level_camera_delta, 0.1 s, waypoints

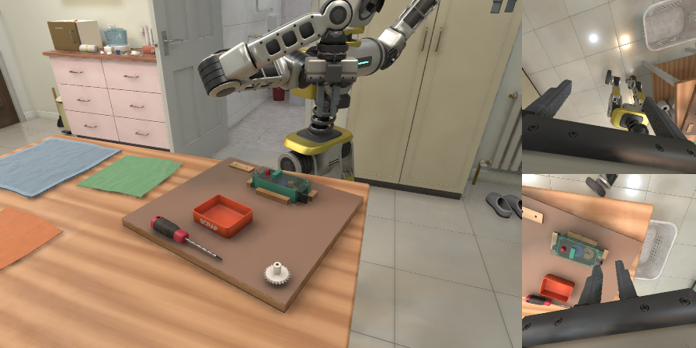R 156 236 760, 0 100 0, 100 0 1, 21. L 703 25 1059, 0 100 0, -76 0 -65, 110. Base. Camera 1400, 0 47 88, 100 0 0

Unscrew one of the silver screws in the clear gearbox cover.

R498510498500511500500 L500500500 B500500500
